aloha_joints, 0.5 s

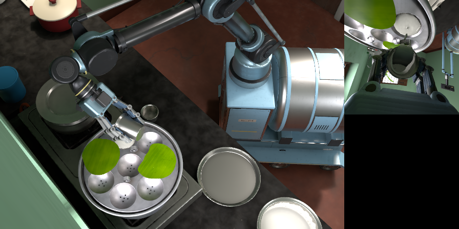R joints -40 34 83 48 107 -105, 710 621 338, -69 35 -63, -45 -89 0, 58. Camera 533 1147 1317, 5 -51 -86, -100 -6 -2
[-0.707, 0.598, 1.444, 0.844, 1.866, -1.833, 0.49]

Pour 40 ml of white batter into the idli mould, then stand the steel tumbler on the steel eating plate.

[-0.768, 0.561, 1.389, 0.612, 1.760, -1.845, 0.17]
